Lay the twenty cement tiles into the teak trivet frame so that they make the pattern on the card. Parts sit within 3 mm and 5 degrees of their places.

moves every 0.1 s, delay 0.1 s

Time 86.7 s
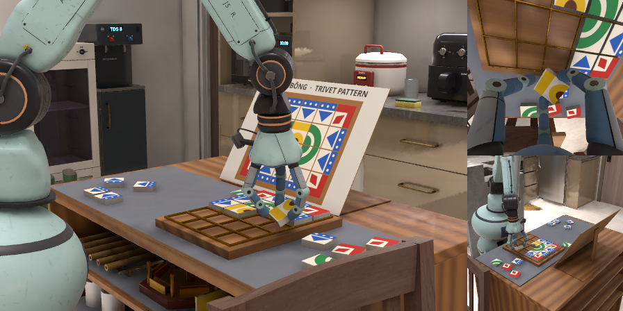C512 R519584530510599505588489546045t500474645i530513646m470514646e459454523

R493499515485458492500
R493500515484459493500
R493500516482459494500
R493500516481459496500
R493500515479459498500
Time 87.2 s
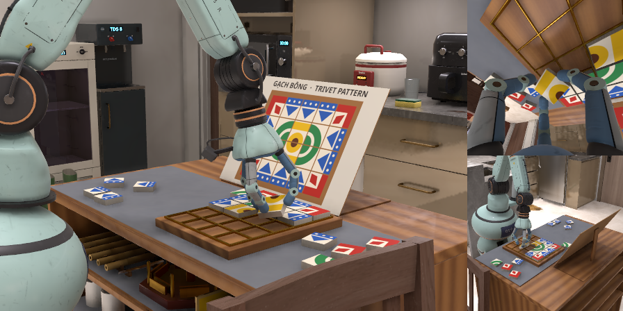C512 R516584538524596489536502593045t500474645i530513646m470514646e455452529

R493500515478460499500
R494501514479463500500
R494501513480467500500
R495501511482472501500
R496500509485478502500
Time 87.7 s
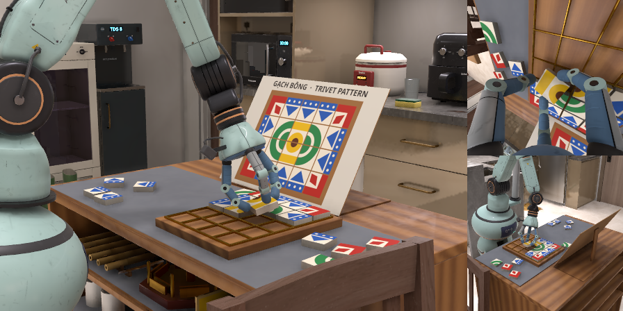C512 R513584545538589474470538588045t500474645i530513646m470514646e452453538

R498501506489485502500
R498501504492490501500
R499501502496495500500
R499500501499498500500
R500500500
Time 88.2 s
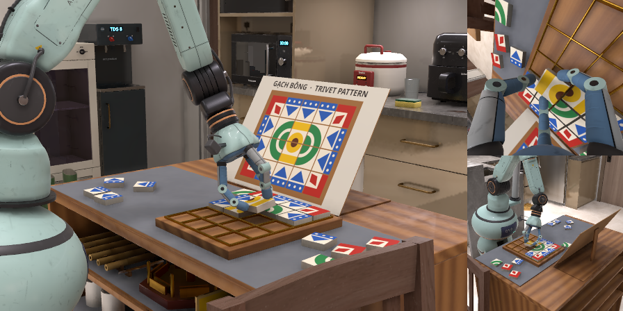C512 R512584547543585469452550572045t500474645i530513646m470514646e452455543

hold
hold
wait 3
R499509502496501497500
R498517503494501494500
R497513504496501496500
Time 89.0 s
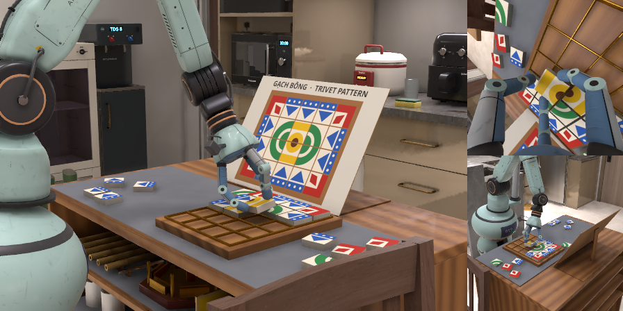C512 R511587548545583466454554571045t500474645i530514646m470514646e454458547

R496504502
R497500500
hold
hold
hold
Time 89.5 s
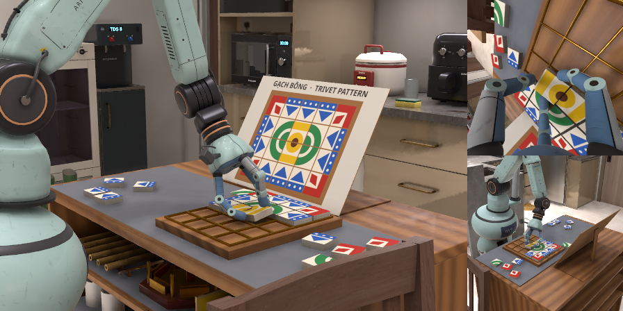C512 R510589548547581464456556570045t500474645i530513646m470514646e454459548

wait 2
Rt500499500i492499498m508499498
Rt500493501i498503499m502502499
Rt500485502i505507500m495506500
Rt500484502i508508501m492508501
Rt500488501i509508501m492507501
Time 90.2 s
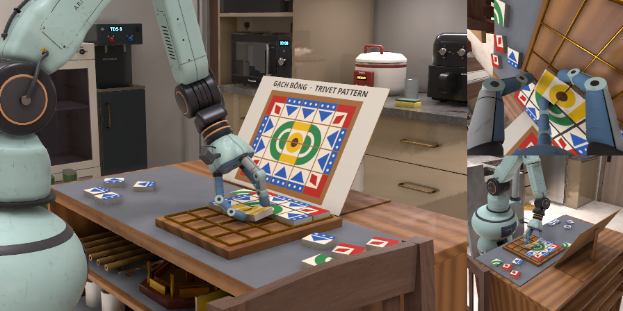C512 R510589548547581464456556570055t500465646i532517646m468517646e454459548

Ri506504500m493507500
Ri502502500m494506500
R500501500m495506500
R500498500m496506500
R500492500
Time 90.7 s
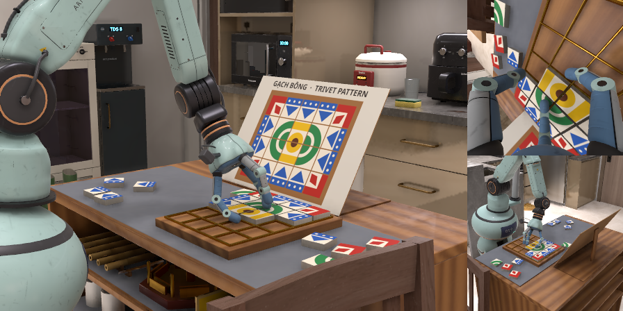C512 R510589548547581464456556570072t500456647i538522647m462520646e454459548

R497487504501502499500m499503501
R490485512505506498500m502498501
R481487522510513498500m503497500
R472492532515521497500m503497500
R466496540518527497500
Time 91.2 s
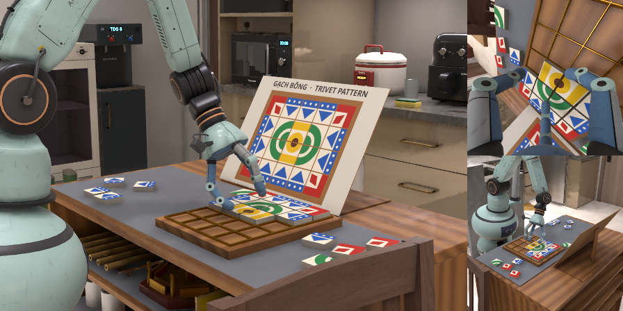C512 R506583553545583466465551578074t500456647i538522647m460524647e448455546

R462499545520532497500
R460500547521534498500m500499500
R460500548520534499500
R459500548519535500500
R459501547518536501500
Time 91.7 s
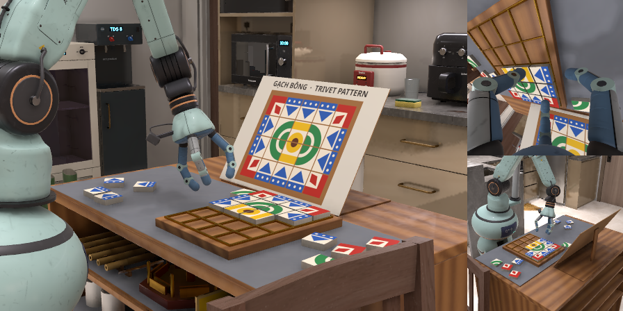C512 R485582577533591475519519596072t500456647i538522647m462522647e439453551

R459501548517537501500
R459500548515537502500
R459500548514537503500
R460501547513537504500
R461502546512536505500
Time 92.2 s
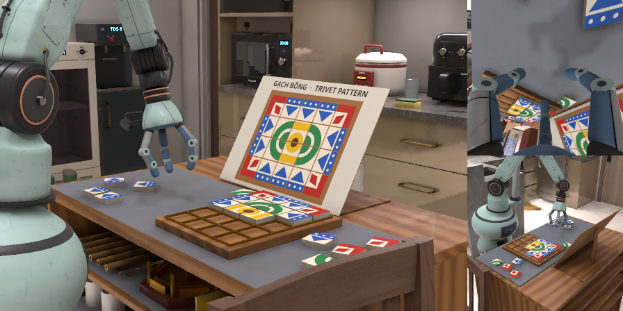C512 R462582603518597486576495565072t500456647i538522647m462522647e433455558

R463504543511535506500
R470509536509531506500
R478518526507526505500
R487522516505520504500
R494520508503514503500
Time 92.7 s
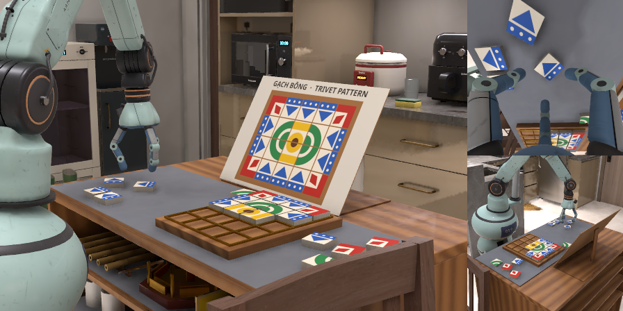C512 R444586623504600497599497510072t500456647i538522647m462522647e430460567

R498513502502508502500
R500506500501504501500
hold
R500501500
hold
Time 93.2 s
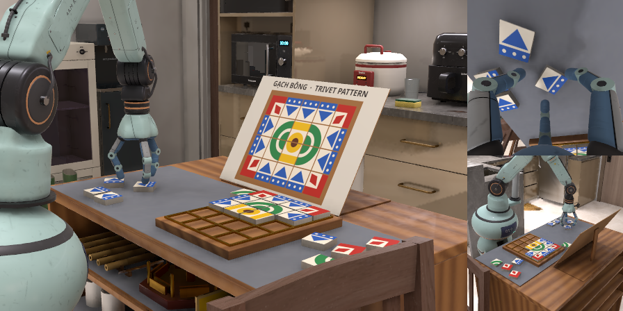C512 R442592625500600500600500495072t500456647i538522647m462522647e431463570

hold
hold
R500510500500501500500t500511500i491494500m509495500
R500518500t500512500i490494500m511494500
R500514500500501500500t500512500i490494500m511494500
